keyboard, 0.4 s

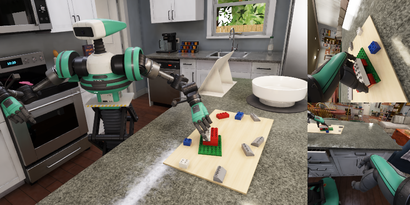R -594 391 891, 40 87 29, 57 1 -82, 31, tips 15 15 124, 15 79 125, 7 44 74, -10 40 66, -21 39 60. L 206 497 850, 48 87 -13, 25 0 97, 65, tips 13 7 124, 15 -100 125, 6 -45 63, -10 -43 56, -21 -42 51. Base. Camera 1468, -3 36 93, 100 7 0

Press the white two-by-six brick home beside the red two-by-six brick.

L> f2 w1 j1 x15
